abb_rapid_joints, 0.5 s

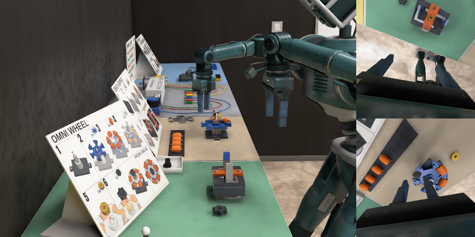R joints 100 71 -102 103 92 -86 72, 438 -373 972, 2 0 -100, -64 -77 -1, 38. L joints 115 67 -93 126 -71 100 -119, 339 259 1088, 0 0 -100, 0 -100 0, 110. Torso joints 404. Base. Camera 778 1640 1454, -11 -96 -25, -99 12 -2
T_ROB_R: MoveAbsJ [99.6,70.8,-101.6,103.1,92.1,-86.1,71.9], vmax, fine, tool0;
T_ROB_R: g_MoveTo 38.3;
T_ROB_L: MoveAbsJ [114.6,66.9,-93.0,126.1,-70.5,100.0,-119.3], vmax, fine, tool0;
T_ROB_L: g_MoveTo 110.0;
Set_torso [404.5];
Set_base [0.0,0.0,0.0];

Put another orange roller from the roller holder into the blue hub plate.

T_ROB_R: MoveAbsJ [91.3,50.0,-101.8,77.4,91.4,-77.2,36.1], vmax, fine, tool0;
T_ROB_R: g_MoveTo 46.3;
T_ROB_L: MoveAbsJ [114.7,66.9,-92.9,126.0,-70.4,100.1,-119.3], vmax, fine, tool0;
Set_base [-0.1,0.0,0.0];
